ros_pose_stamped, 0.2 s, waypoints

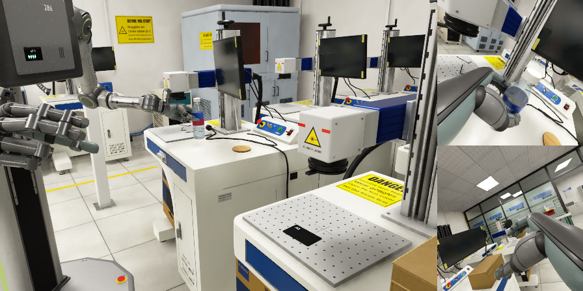R 589 -490 1108, 91 31 -28, 41 -75 51, 91, tips 18 1 150, 28 108 149, 8 111 149, -12 48 79, -25 46 71. L 428 624 894, 86 11 -50, 13 -99 0, 47, tips 18 -22 148, 28 -85 149, 7 -87 149, -12 -50 69, -26 -49 63. Camera 907 -909 1236, -23 93 -29, 97 23 -3
right_pose: {position: {x: 0.5889, y: -0.4903, z: 1.1079}, orientation: {x: 0.722, y: 0.343, z: 0.597, w: 0.070}}
right_gripper: {position: 0.0907}
right_thumb: {thumb_x: 0.0182, thumb_y: 0.0007, thumb_z: 0.1502}
right_index: {index_x: 0.0279, index_y: 0.1075, index_z: 0.1494}
right_middle: {middle_x: 0.0076, middle_y: 0.1109, middle_z: 0.1491}
right_ring: {ring_x: -0.0121, ring_y: 0.0479, ring_z: 0.0791}
right_little: {little_x: -0.0253, little_y: 0.0461, little_z: 0.0707}
left_pose: {position: {x: 0.4280, y: 0.6237, z: 0.8938}, orientation: {x: -0.865, y: -0.056, z: -0.498, w: 0.033}}
left_gripper: {position: 0.0467}
left_thumb: {thumb_x: 0.0175, thumb_y: -0.0218, thumb_z: 0.1476}
left_index: {index_x: 0.0278, index_y: -0.0852, index_z: 0.1489}
left_middle: {middle_x: 0.0074, middle_y: -0.0873, middle_z: 0.1490}
left_ring: {ring_x: -0.0119, ring_y: -0.0498, ring_z: 0.0692}
left_little: {little_x: -0.0259, little_y: -0.0490, little_z: 0.0628}

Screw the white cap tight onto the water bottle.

right_pose: {position: {x: 0.6069, y: -0.4509, z: 1.1085}, orientation: {x: 0.687, y: 0.444, z: 0.571, w: 0.066}}
right_gripper: {position: 0.0806}
right_thumb: {thumb_x: 0.0181, thumb_y: 0.0020, thumb_z: 0.1482}
right_index: {index_x: 0.0279, index_y: 0.0974, index_z: 0.1494}
right_middle: {middle_x: 0.0076, middle_y: 0.0998, middle_z: 0.1491}
right_ring: {ring_x: -0.0122, ring_y: 0.0481, ring_z: 0.0788}
right_little: {little_x: -0.0253, little_y: 0.0461, little_z: 0.0715}
left_pose: {position: {x: 0.4606, y: 0.5654, z: 0.9090}, orientation: {x: -0.865, y: 0.002, z: -0.501, w: 0.001}}
left_gripper: {position: 0.0317}
left_thumb: {thumb_x: 0.0207, thumb_y: -0.0536, thumb_z: 0.1398}
left_index: {index_x: 0.0260, index_y: -0.0687, index_z: 0.1453}
left_middle: {middle_x: 0.0070, middle_y: -0.0709, middle_z: 0.1442}
left_ring: {ring_x: -0.0119, ring_y: -0.0502, ring_z: 0.0681}
left_little: {little_x: -0.0258, little_y: -0.0495, little_z: 0.0608}
